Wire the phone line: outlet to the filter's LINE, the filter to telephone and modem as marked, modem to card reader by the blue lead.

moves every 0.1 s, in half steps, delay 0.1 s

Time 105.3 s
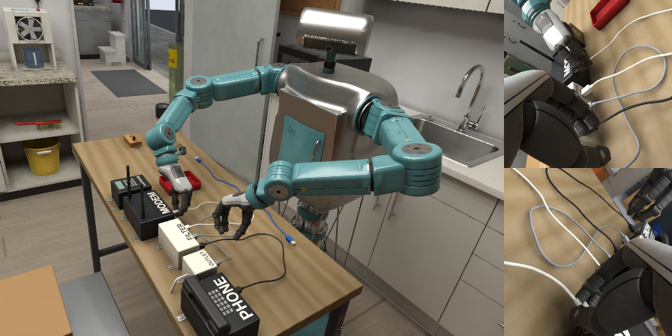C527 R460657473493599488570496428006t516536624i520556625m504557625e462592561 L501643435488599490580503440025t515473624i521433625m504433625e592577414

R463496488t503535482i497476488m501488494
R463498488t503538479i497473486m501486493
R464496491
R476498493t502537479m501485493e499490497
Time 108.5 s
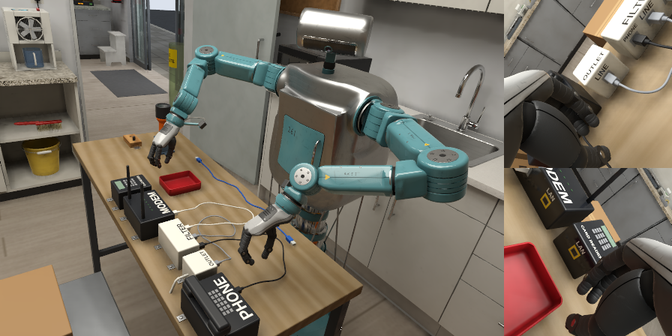C527 R435648532491600505442499419025t515527624i521567625m504567625e461575617 L518648420504599490590501545025t515473624i521433625m504433625e606579414

R468504560503544499500 L512504488501476498500
R474502545503532499500 L509504492501482498500
R486502529501520498500 L506502494500490500500
R492502514500510500500 L504500498500494500500
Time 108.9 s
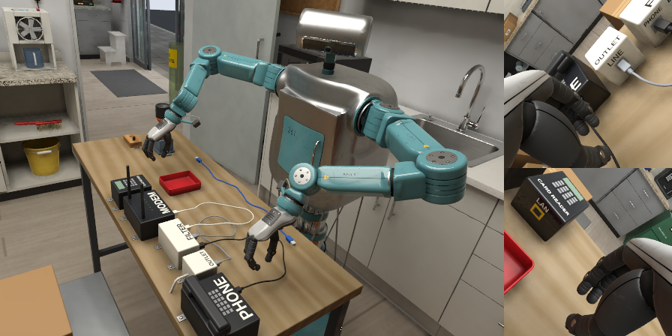C527 R428649544494600508420500440025t515527624i521567625m504567625e464576624 L521649417506599491581500558025t515473624i521433625m504433625e606580414

R497500505
hold
hold
hold
B496499500
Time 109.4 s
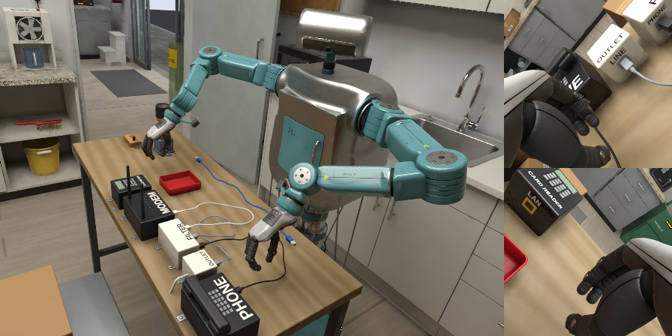C527 R428649545494600508419500441025t515527624i521567625m504567625e465577624 L521649417506599491580500559025t515473624i521433625m504433625e605580414

B487495500
B473490500
B460486500
B450483500
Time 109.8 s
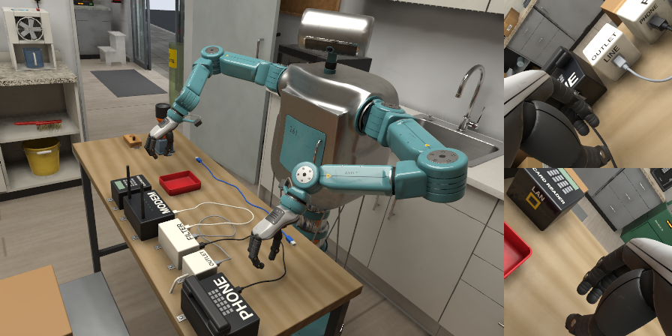C527 R431649549495600508419501441025t515527624i521567625m504567625e468576629 L524649421506599492581500559025t515473624i521433625m504433625e609580419

B445481500
B445480500
B448481501
B455484501
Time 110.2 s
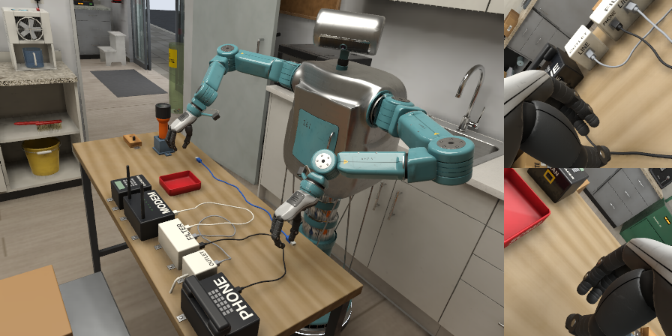C527 R446649570494600508419500441025t515527624i521567625m504567625e482576649 L539648442506599491581500559025t515473624i521433625m504433625e623580439

B465488500
B479492500
B492497500
hold
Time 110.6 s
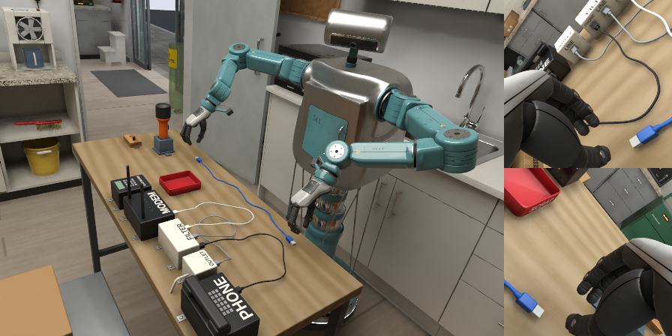C527 R456648584494600508420500441025t515527624i521567625m504567625e492577662 L549648456506599491580501559025t515473624i521433625m504433625e633580452

hold
hold
hold
hold
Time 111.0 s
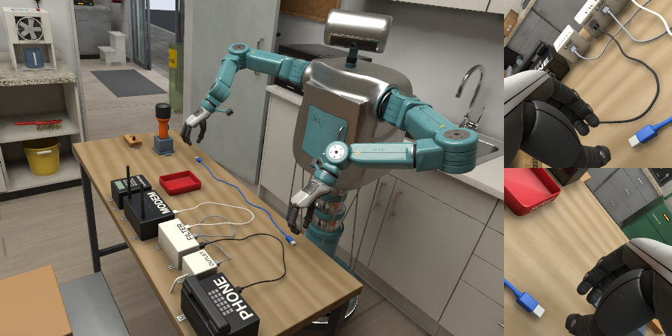C527 R455649583494600508420500441025t515527624i521567625m504567625e492577662 L549649455506599491580500559025t515473624i521433625m504433625e633580452

hold
R512516488 L493518512500506500500
R524536475500502500500 L486538529500512500500
R531554467 L482556536500516500500
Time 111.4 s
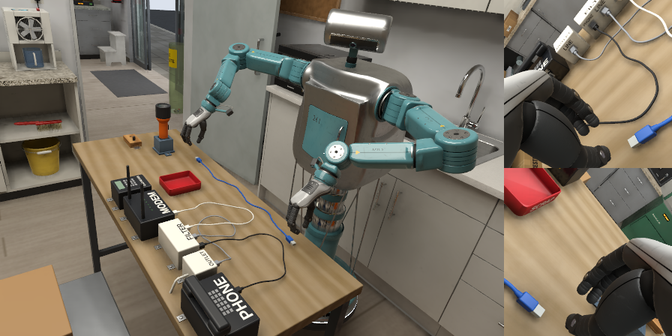C527 R456650583494600508420500441025t515527624i521567625m504567625e491577662 L548650456506599491581500558025t515473624i521433625m504433625e632580452

R529560466502502501500 L483564534500516500500
R520554477 L489556523500512500500
R509540489 L496540511500506500500
R502524497 L498524503
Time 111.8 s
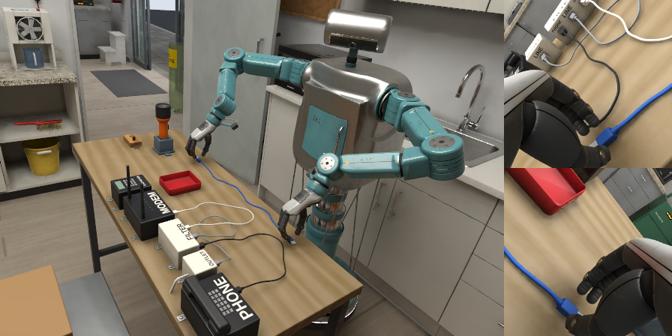C527 R462662576494599509419500442025t515527624i521567625m504567625e487582653 L545662463505599491587500549025t515473624i521433625m504433625e626587453

R502514501 L499512502
L500504500
hold
hold
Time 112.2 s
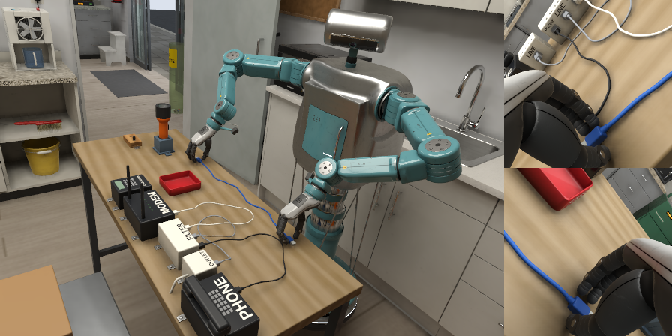C527 R462664576494599509419500442025t515527624i521567625m504567625e487583652 L544664463505599490587501549024t515473624i521434625m504433625e626587453

Rt500504500i500496500m500495500 Lt500495500i500504500m500505500
Rt500509500i500491500
Rm500495500 Li500505500
Rt500503500i500496500m500495500 Lt500496500i500506500m500505500
Ri500498500m500495500 Lt500496500i500506500m500505500
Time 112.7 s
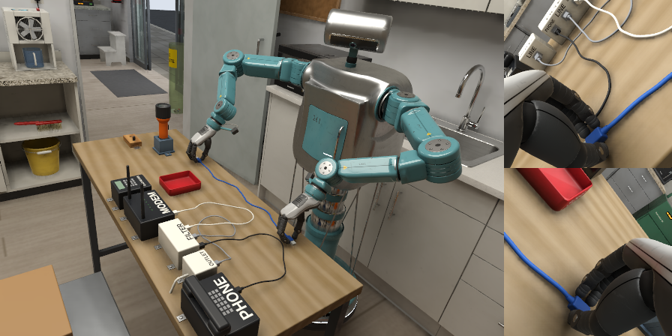C527 R462664576494599508419500442013t515533624i521561625m504562625e487583652 L544664463504599490587501549017t515469624i521436626m504438625e626587453

Rt501513496i499491497m500496498 Lt500496500i500506500
Rt503528488i499482493m500493496 L502506501t500494498i500506498m500502499
Rt505538480i499476488m500490494 Lt502479492i499514494m500506497
Rt505534482i499477489 Lt503470486i499520491m500509495
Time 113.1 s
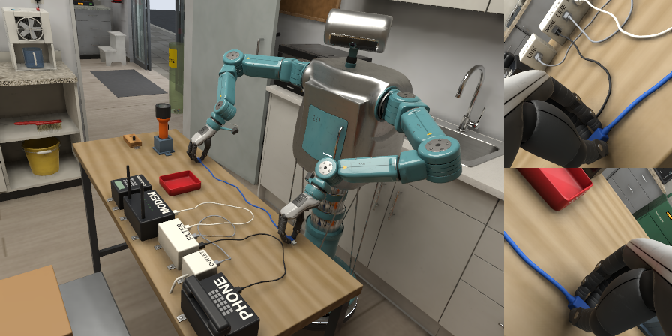C527 R462664576494599508419500442009t515535624i521559625m504560625e487583652 L544664463504599490587501549011t515466625i521440626m504441626e626587453

Rt505533483i499476489m501488495 Lt503474489i499517493
Rt505532484 Lt503474489i499518493m501510496
Rt504530485i501477490m501489495
Rt504528487i500479491m500490495 Lt503475489m501509496
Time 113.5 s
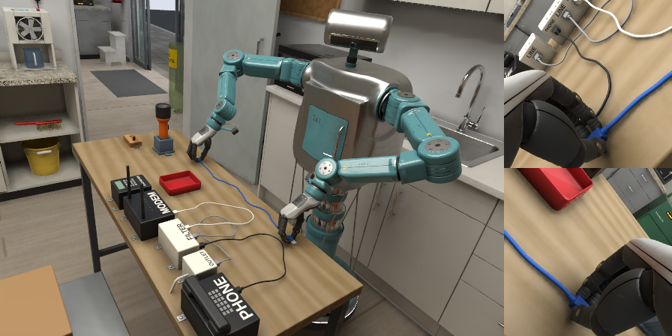C527 R462664576494599509419500442008t515537623i520559625m504559625e487583652 L544664463504599490587501549008t515464624i521441625m504441625e626587453

R500502500500500500500t503525489i500482492m500491496 L502502501501502498500t502478491i499516494
R500490500500496500500t503523490i502483493m501493497 L503492502501504498500t502479492i499515494m500508496
R501476498500492500500e504482509 L502478501501510498500t502480492i499514494e508480498
R506450494500482500500t502522491e506470517 L499452502500518500500t502481493i499513495m500507497e517468498
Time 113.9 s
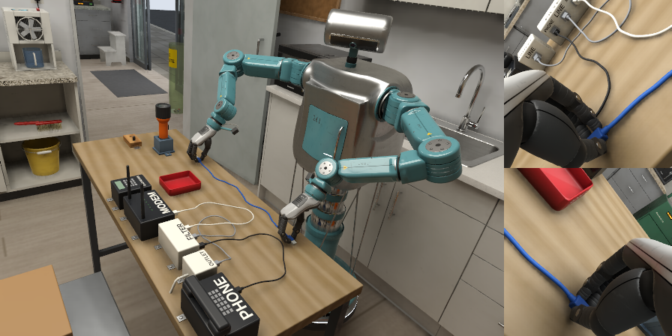C527 R462664576494599509419500441008t515537623i519560625m504559625e488583653 L545664463505599491588500548008t515464624i522441625m504441625e626587453

R510428490500474500500i499484494e510464522 L500430504500526500500t502482493e529464498
R517412482500466500500t502521492e511460525 L498412511500532500500i499512495e532458500
R521402475500462500500e511458520 L496400511500538500500e531452502
R523400472500462500500e510458515 L495398513500538500500
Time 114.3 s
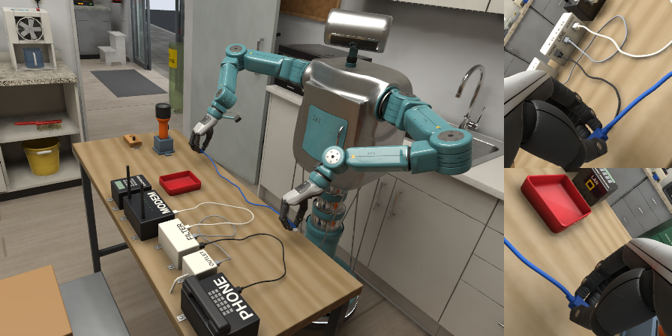C527 R464650574492599507431500428009t515536623i520559625m505560625e489576657 L544651464503599490595500532008t515465624i522441625m504441625e631580452

R524406475500464500500e508462509 L496404514500536500500t502480493i499513495e513470505
R522422478500470500500 L497420512500530500500t502479492i499514495m500508497e514476504
R516442484501476498500 L498442508501524498500m500508496e511480502
R507462488501486498500 L496462502500514500500
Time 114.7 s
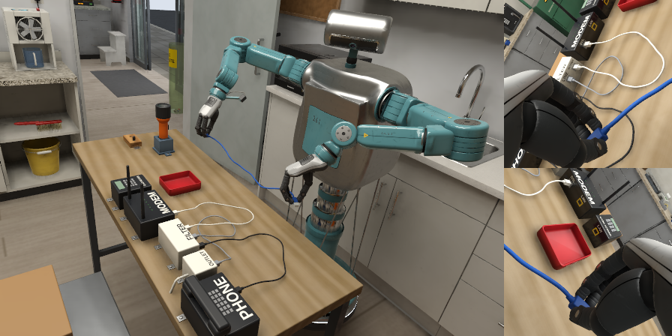C527 R469632569490599505451500413009t515536624i520559625m505560625e491568659 L543632467501599489600500508008t515465624i522441625m504441625e636572453

R503482495500494500500 L501484503501508498500
R501494498500498500500 L500496500
Lt502480493i498513495m501507497
L500500500
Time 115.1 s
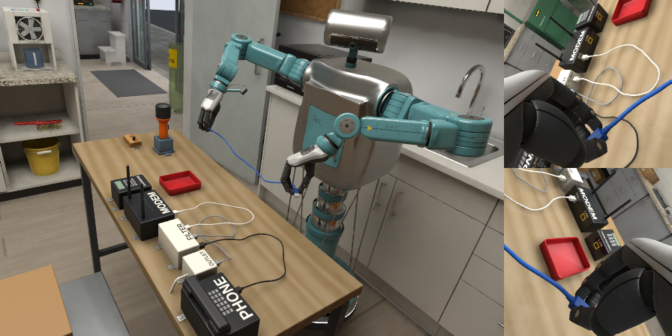C527 R470626567490599505457500410009t515536624i520559625m505560625e491566659 L543626468500599490600500500008t515465624i522441625m504441625e637570454

hold
R500502500
Lt502481493 B504499500
Lt502482493i500512495 B514496500
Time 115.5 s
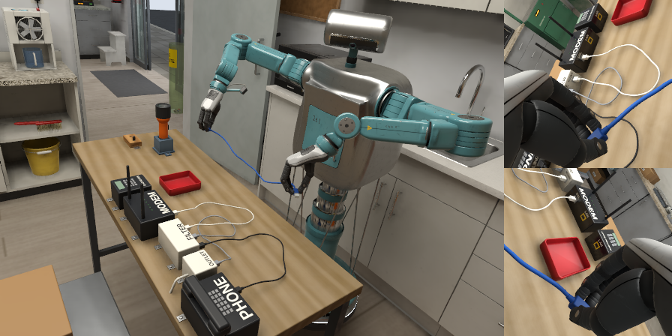C527 R470626567490599505457500410009t515536624i520559625m505560625e491566659 L543626468501599490600499500008t515465624i521441625m504441625e637570453

B527491500
L494502499500500500500m500506497 B540487500
L494502499 B549484500
Lt502479492i498513495m500507497 B555482500
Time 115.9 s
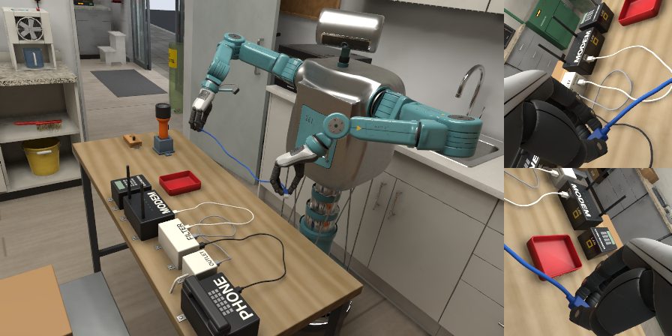C527 R460626564490599505457500410009t515536624i520559625m505560625e481566655 L533626464500599489600500500009t515465624i522441625m504441625e626570450

Li498514495m500508497 B556482500
Lt503478491 B553483500
B546485501
B536488501
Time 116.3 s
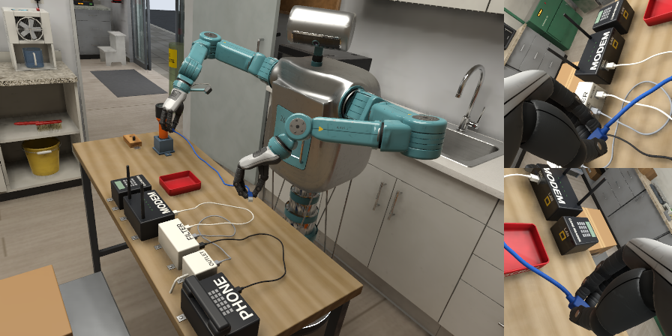C527 R435627556491599505457500410009t515536624i520559625m505560625e457566648 L508626457500599489600500500008t515465624i520441625m504442625e602570443

Lt502480492 B523492500
B509497500
Lt501482493i500514495m501507497
hold
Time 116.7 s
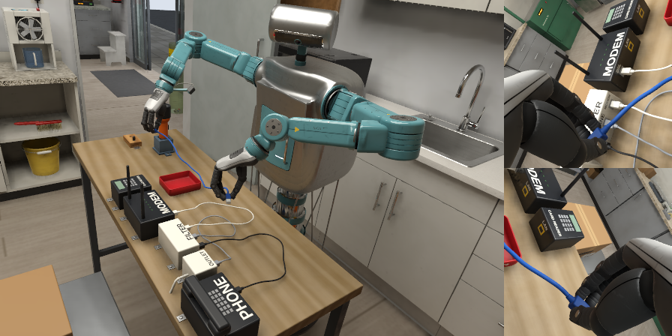C527 R423627553491599505457500410009t515536624i520559625m505560625e445566644 L497627453501599489600499500008t516464624i520441626m504442625e591570439

Li500513495
hold
hold
hold
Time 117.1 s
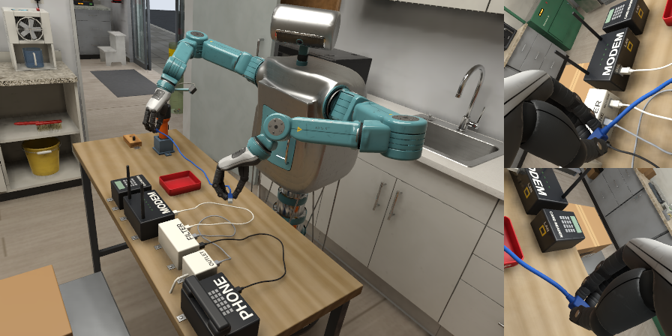C527 R425626553490599505457500410009t515536624i520559625m505560625e446566644 L498626453500599489600500500008t516465624i521441625m504442625e592570440

hold
hold
hold
R501502498500498500500 L498502503500502500500
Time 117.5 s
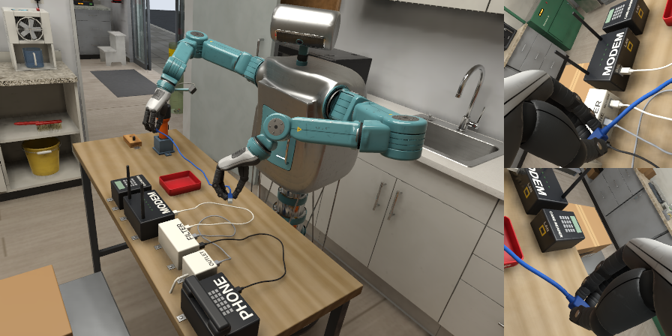C527 R425626553490599505457500410009t515536624i520559625m505560625e446566644 L498626453500599489600500500008t516465624i521441625m504442625e592570440

R510508487500488500500 L487508518500510500500
R521518473498476499500 L474518536500522500500
R531528458498464499500 L458528556502534501500
R539536449498456499500 L448536569502542501500
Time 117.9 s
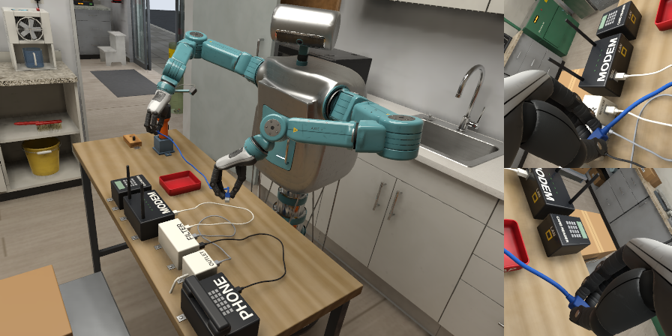C527 R427628550490599504465500406009t515536624i520559625m505560625e445566643 L495628457499599489600500493008t516465624i521441625m504442625e588570439

R543540442497450498500 L443540578502546501500e421506500
R544542440497448498500t501521491m500493497e480508440 L441542581501548503500e413506507
R544540440497448498500 L441542581502550504500
R544540440498448499500 L442540580503550502500
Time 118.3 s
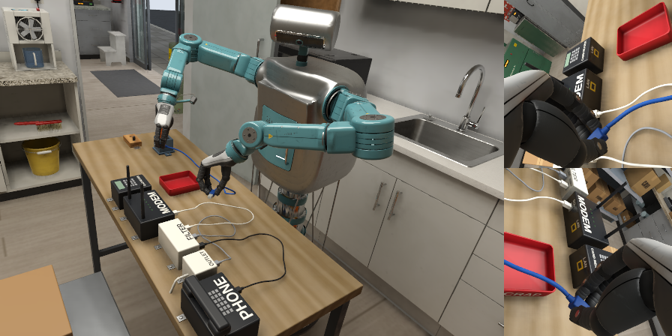C527 R435636539491600499498499400009t515536624i520559625m504560625e441568632 L484636473496599491592500462008t516465624i521441625m504442625e572571439

R540544443499448497500 L441542577502548501500
R533544443497448498500t502523491i500484493 L441544574501548503500
R524546447497450498500 L440546563501548503500
R514546452498454499500 L445548547502544501500
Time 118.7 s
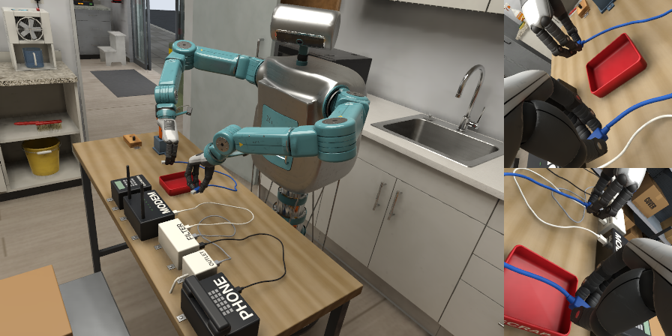C527 R443645526494600495534498406009t514536623i520559625m504560625e438575618 L471645489492600494574502432008t515465624i521441625m504441625e554578444

R503542463498460499500t503524490 L455546525502536501500
R496534472498470499500 L467542509501528503500
R495522485497482501500 L478528501501518503500
R497512494497492501500 L489514498501510503500
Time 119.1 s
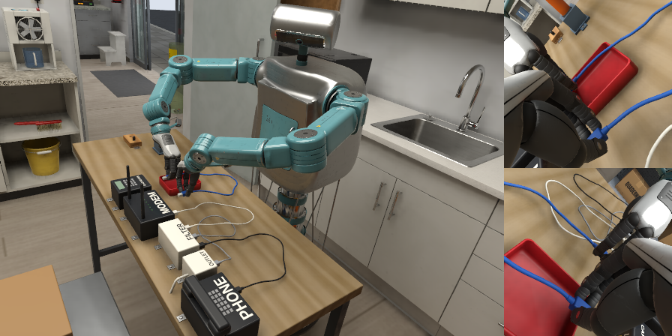C527 R445654518497600493559496419009t513536624i520558625m504560625e438586607 L462654495491600498553503415008t515465624i521441625m504442625e541590451

L497504498
R498500499500498500500
hold
hold
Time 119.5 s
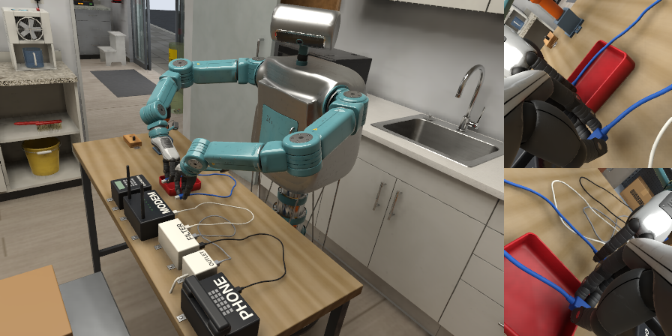C527 R444655517497600492563495422009t513536624i520558625m504560625e438588605 L460656495490599499549504413008t515465624i521441625m504442625e540592452

hold
R491502492499504502500 L491500492500498500500
R480504483498510503500t505524490i500485494e500496488 L477502484e485498510
R467506474495514504500e501500482 L461504475500496500500
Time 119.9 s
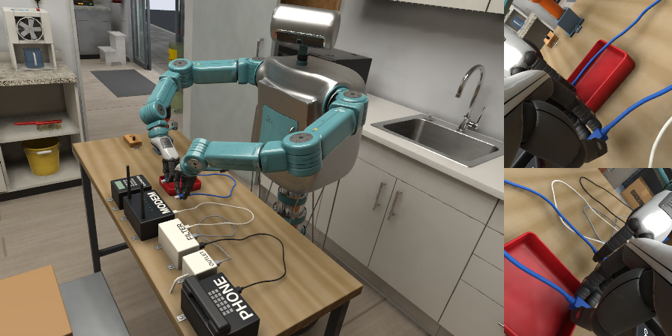C527 R444655517497600492562496422009t513536624i520558625m504560625e438588605 L460656495490599499550504413008t515465624i521441625m504442625e540592453

R458506469495514504500e503506479 L455504467497496501500
R467508474496508502500e504510477 L464502474
R480506483 L477500484
R487502490 L485498489
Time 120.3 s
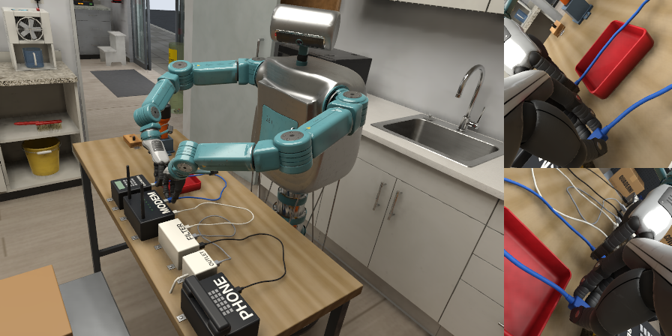C527 R437657511494599489555495417009t514536624i522558625m504560625e439589601 L452657489490599498551503414008t515465624i521441625m504442625e535593457

R490500494 L491500492
R490500494 L492500493
R494502494 L491500495
L495500497
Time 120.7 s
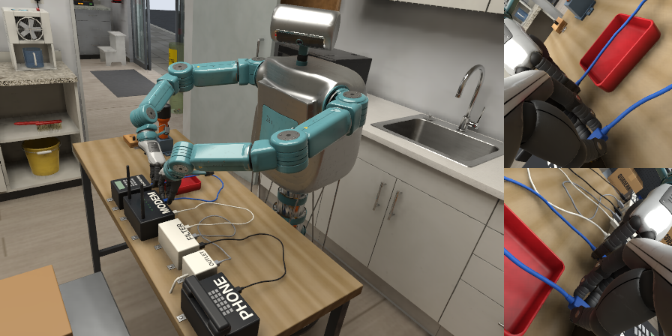C527 R434657509493599489555495417009t514536624i522558625m504560625e439590599 L449657488490599498551503414008t516465624i521441625m504441625e533594458

R498500499
hold
hold
Rt505533483i497479490m500488494 Lt502471487i499519492m500511494
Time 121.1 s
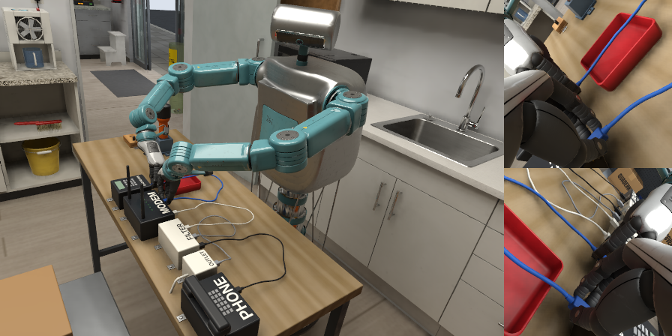C527 R434657509493599489555495417009t515536624i522558625m504560625e439590598 L449657487490599498551503414008t516465624i521441625m504442625e532594459

Rt506536481i497477489m500487494 Lt503463481i498525488m501514493
R495500497t506538480i495477489m500486494 L496500495t504463480
R490498494t506538479i492480490m501485493 L492498491t504462479i497526487m501515492
R482500492i494478490 L487498486
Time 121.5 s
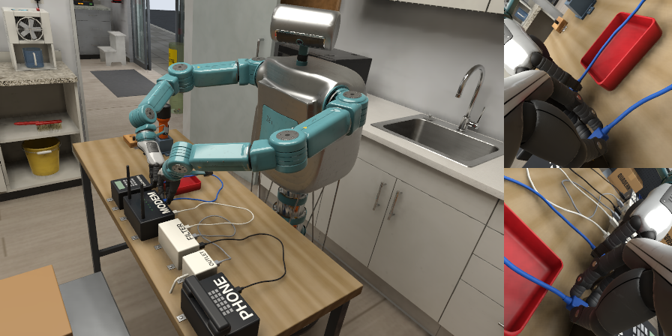C527 R434657509493599489555495417008t515536624i526557625m503561625e439590598 L449657487490599498551503414007t516464624i523442625m505442625e532594459

R476500490t506537480i496476488 L484498479
R485502494t504535481i500471485m501490495 L488500484
R500504496t503524486i499475487m500496498 L496500495
R504504500t503522487m500496499 L499500502
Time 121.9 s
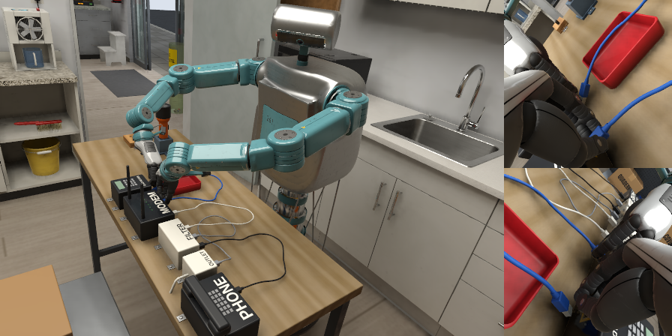C527 R432656508494599489556495417000t517551618i521556625m505549620e440591596 L448656486490600498551504414007t517463623i521441625m506442625e531595461

L500500500499498502500
R502502501t503523486i498474487
Rm500496499
hold
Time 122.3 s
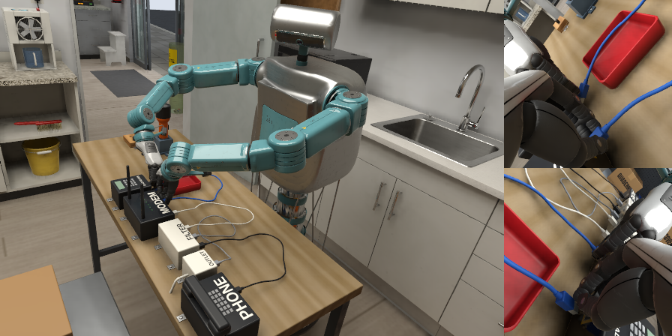C527 R433657508493599489556495417000t517552619i522556625m505547620e439591597 L448657487489599498551504414007t517464624i520441625m506442625e532594459

L498500499t502463480
Rt502516490i499478490m500498499
Rt501509494i500483493m500501500
Rt500502498i500489497m500503502 L500500500t501474489i500518493m499510495
Rt499495501i500495499m500505503 Lt500494498i500504499m500502499
Rt498489503i498501501m500507504 Lt500501500i500499500m500499500
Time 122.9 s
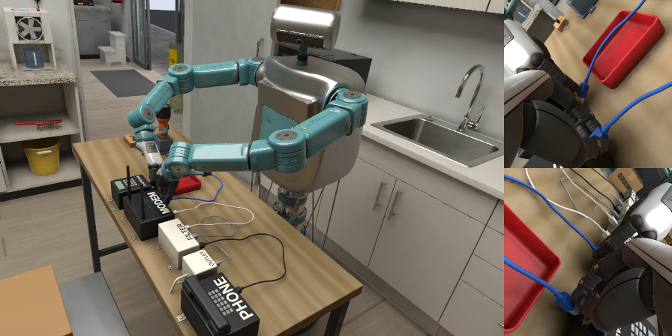C527 R433657508493599489555495417000t516550619i524554625m504547621e439591597 L448657487489599498552504414007t517464624i520441625m505442625e532594459

Ri499501501 Lt500501500i499499500m501499500
Lt500501500i499498500m501498500
Rt500498501i500499500 Lt500501500
Rt502516494i499487494m500496498 L502502501502502501500t500501499i500499499
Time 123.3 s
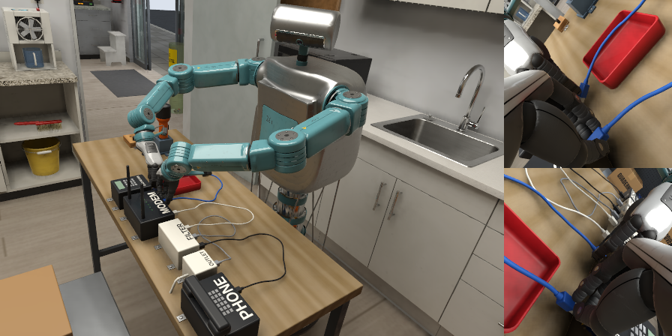C527 R433657508493599489555495417000t515540621i522556626m504553624e439591597 L448657487489599498552504414012t517467624i520439626m506440625e532594459

Rt504530485i498478488m501490495 L510504506502506508500
Rt505533481i498477486m501489494 L518504508502510513500
Rt505524486i498482490m500492496 Lt499501500m499500500
Rt504516491i500487494m499495497 Lt499497500i501503500m498501500
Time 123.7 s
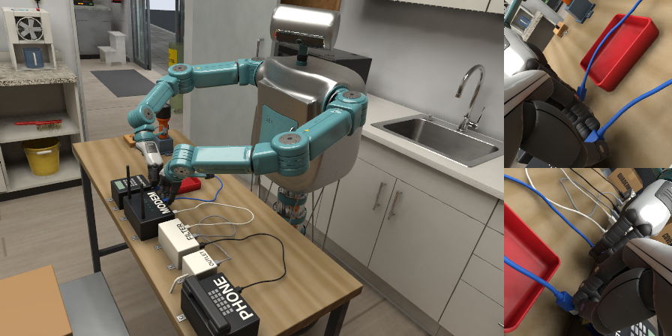C527 R433657508493599489555495417000t514548619i520551624m505551623e439591597 L450657488484599499548507413014t517468623i520438625m506439625e535596457

Rt500486503i502506503m499504502 Lt499490498i500507498m498503499
Rt500490504i501503503m500500503 Lt501484495i500511496m499506497
Rt499490503m500500502 Lt501488496i500508497m500505498
Rt500495502i499499500m500498501 L500500500t502483493i500511496m500507497
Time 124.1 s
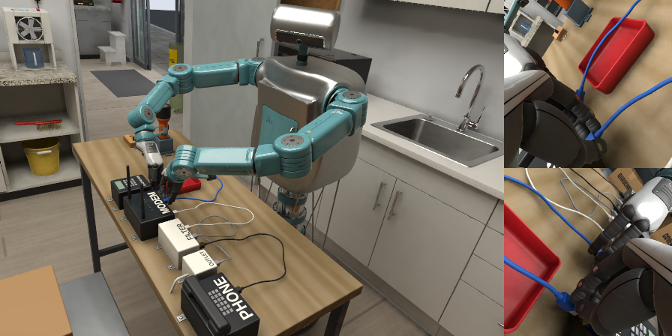C527 R433657508493599489555495417000t514542621i523554626m504553625e439591597 L450657488483599499547507412008t516464623i521442624m504440625e535596457

Lt503472487i499518492m500511495
Rt501498501i500498499 L498500496t503473487
Rt501499501i500499500 L489498487t502477490i499515494m500509496
Rt501500501 L482498476t503475489i500517493m501510496
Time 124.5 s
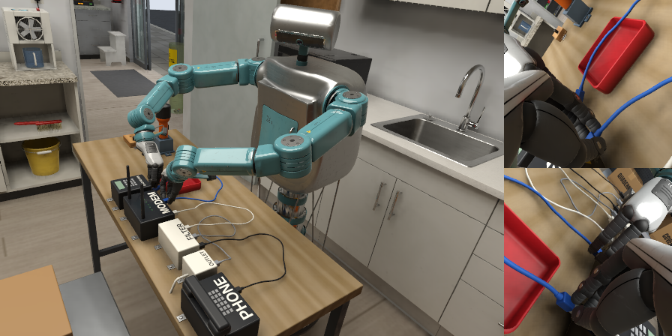C527 R433657508493599489556495417000t514537623i522553626m504551626e439591597 L450657488484599500547508412006t516463623i520443624m504441624e535596457

Rt501501501i499499500 L475496467t503471486i499520491m501512495
Rt500502500 L476498465t502468483i498523489m501514494
Rt500503500 L480498470t502466481i495525488m501516493
Rt500504500i500498499m500499499 L486498480
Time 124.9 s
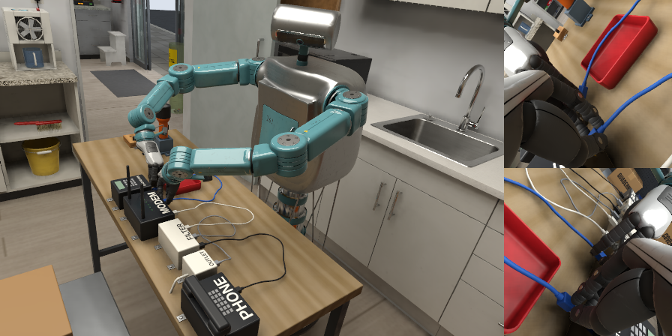C527 R433657508493599489555495417000t515537624i522552626m504551626e440591597 L448657486485599501546508411005t520461622i525441625m504440625e533597460

Ri500499499 L493500496
Rt501503501 L500502507
Rt501504499i499496499m500498500
Rt503519492i498485494m501494497
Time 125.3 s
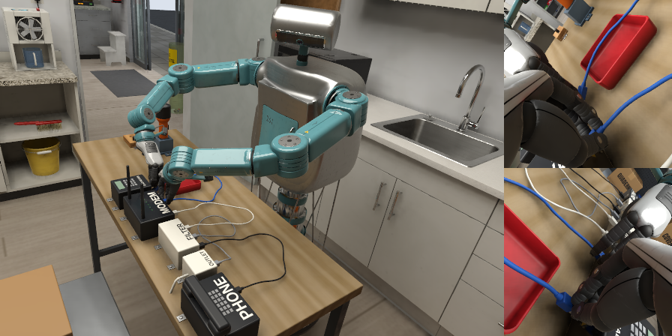C527 R433657508493599489555495417000t515540624i521551625m504550625e439591597 L449657486484599500546508412005t519461623i523442625m506440626e534597458

Rt504527486i498480490m501491495 Lt502465480i496526487m499517492
Rt503518492i499487494m501495497
Rt502513494i500490495m500497498
R501500503497500498500t502506497i500496498m499502500 L500500500502500504500t501473487i497518492m501511495
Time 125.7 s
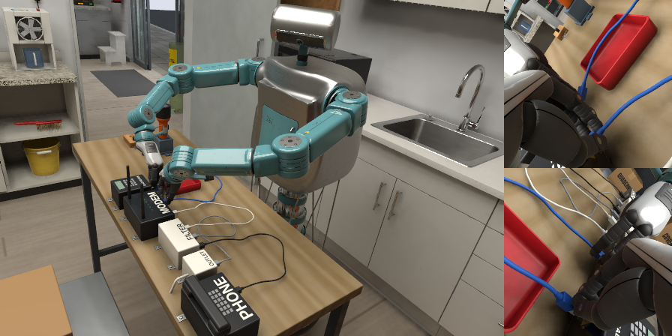C527 R433657508493599489555495417000t514544623i521550625m505548624e439591597 L449657487483599500547508412005t519462623i523443625m504441626e534597458

R502498504491500495500t500493500i501507501m499511501 L500500500508500507500t498494497i498503498m501500498
R501498505491500492500t500484501i501516502m500513501 L503500499509498508500t497512501i499491500m500491499
R501496505491500492500t500483501i500516500m500511500 L504496498509498508500t497515501i500488500m500490499
R504496505i499512500m500510500 L505488499507500504500t498516502i499487501m500490500
